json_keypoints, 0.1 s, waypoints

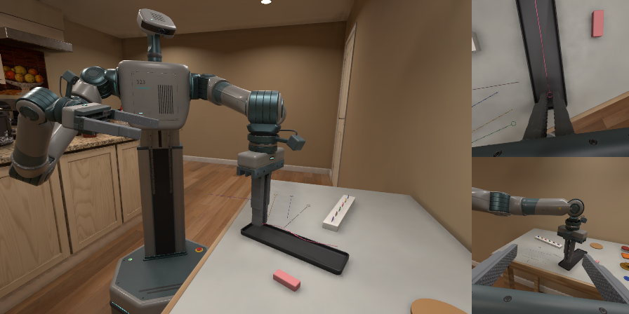R 619 -4 241, 22 95 -20, 97 -24 -9, 128. L 778 254 40, 0 0 -100, 61 -80 0, 11. Camera 1265 58 304, -94 26 -22, 26 97 2
{"right": {"points": [592.6, -118.1, 265.0, 547.8, 14.4, 247.8, 690.7, -21.6, 234.6]}, "left": {"points": [778.9, 253.5, 159.8, 787.8, 241.2, 39.8, 769.0, 266.0, 39.9]}}

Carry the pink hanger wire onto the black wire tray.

{"right": {"points": [592.9, -118.1, 264.8, 548.1, 14.4, 247.5, 691.0, -21.6, 234.4]}, "left": {"points": [779.1, 253.6, 138.0, 787.8, 241.6, 18.0, 769.6, 265.5, 18.0]}}
